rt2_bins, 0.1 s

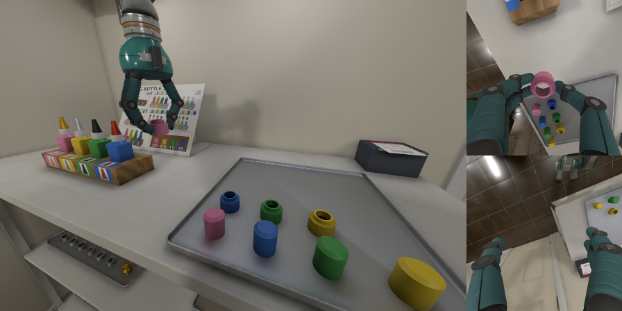R 398 -316 367, 0 0 -100, 0 100 0, 126, tips 0 -75 146, 12 74 147, -12 74 147. L 340 391 157, 1 0 -100, 100 -3 1, 30, tips 0 23 145, 12 -24 146, -12 -23 147. Base. Head 39 20. Camera 180 59 207, 73 59 -34, 63 -78 0

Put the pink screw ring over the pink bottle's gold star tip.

0 128 128 128 128 128 128 0 128 128 128 128 128 128 128 128 128 123 145 132 128 128 142 225 128 128 128 128 128 128 128 128 128 128 128 128 128 128
